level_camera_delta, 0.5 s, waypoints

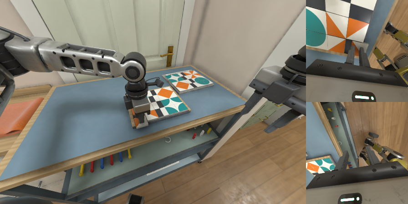R 278 214 172, 0 100 0, 33 0 -94, 52. L -49 318 258, 0 100 0, 34 0 -94, 14. Base. Head 10 42. Camera 367, 0 67 74, 100 0 0

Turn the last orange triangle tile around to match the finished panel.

R500500500 L501484497500500500541 B500500500
